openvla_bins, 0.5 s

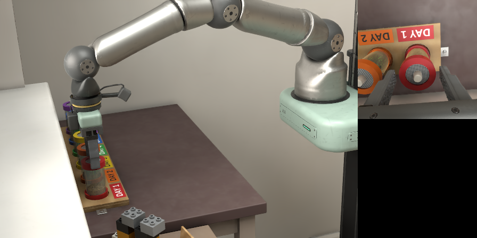R -198 88 1338, 5 93 36, 28 33 -90, 65. Camera 659, -5 -93 -36

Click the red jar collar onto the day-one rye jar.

177 75 124 128 128 128 164
